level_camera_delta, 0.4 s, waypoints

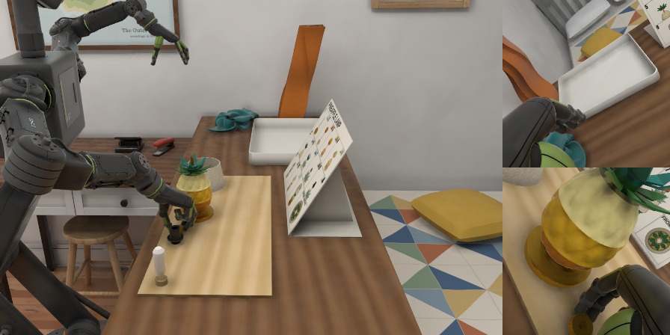R -201 627 1131, 1 100 0, 87 -1 49, 20, tips 15 29 124, 24 65 125, 7 65 125, -10 40 60, -21 40 54. L -302 306 1787, 0 100 0, -99 0 -11, 96, tips 15 12 123, 21 -106 124, 4 -106 125, -13 -107 122, -28 -104 102. Base. Camera 650, 0 38 93, 100 1 0

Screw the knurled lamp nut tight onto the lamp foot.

R500470500500501500485t501516496i499493498m500492497r500501497l500501498 L500500500500500500500 B500499500
